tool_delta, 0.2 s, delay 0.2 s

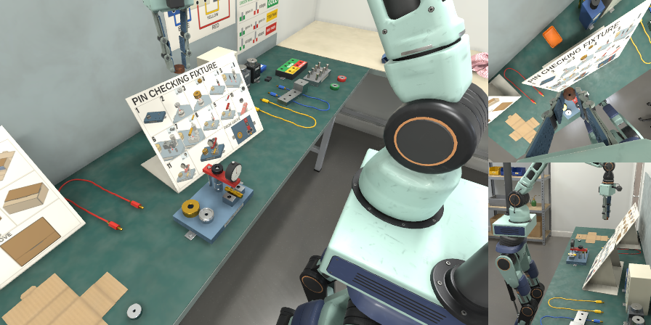R -162 284 673, 0 100 1, 84 0 55, 28. Base. Camera 636, 1 68 73, 100 -1 0

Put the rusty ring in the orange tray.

R500500499500500500492 B532436500
